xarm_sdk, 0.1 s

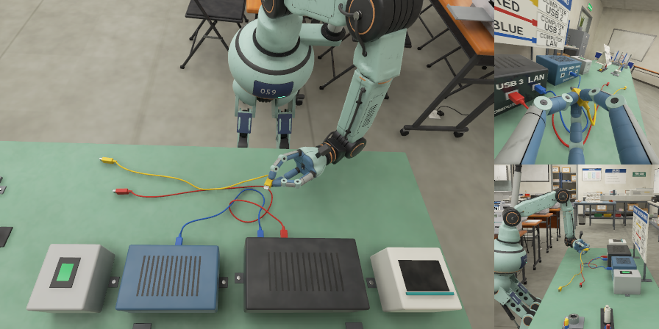R 478 -36 105, 51 -86 -2, -83 -48 -27, 6, tips 0 -6 145, 13 7 146, -12 6 146. Base. Camera 806 -148 713, -53 6 -85, 2 100 6
arm.set_servo_cartesian([477.5, -35.8, 104.9, -94.3, -74.3, -145.5])
arm.set_gripper_position(38)
arm.move_thumb(0.0, -5.7, 145.1)
arm.move_index(12.6, 6.7, 145.9)
arm.move_middle(-12.2, 5.9, 146.1)
base.move(0.0, 0.0, 0.0)

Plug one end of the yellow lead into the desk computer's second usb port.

arm.set_servo_cartesian([496.4, 13.8, 94.8, -102.5, -83.1, -129.4])
arm.set_gripper_position(0)
arm.move_thumb(0.0, -4.7, 144.5)
arm.move_index(8.7, 5.4, 144.3)
arm.move_middle(-7.7, 4.4, 144.5)
base.move(0.1, 0.0, 0.0)
